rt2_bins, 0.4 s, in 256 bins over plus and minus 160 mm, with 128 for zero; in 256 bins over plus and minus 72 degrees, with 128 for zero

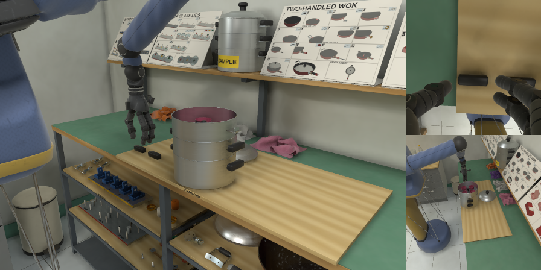R 628 228 76, 0 0 -100, 1 -100 0, 69, tips 0 -47 177, 15 45 178, -15 45 178. Camera -44 -806 473, 68 67 -31, 70 -71 0

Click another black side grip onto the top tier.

0 128 128 98 128 128 128 167 128 138 128 128 118 128 128 118 128
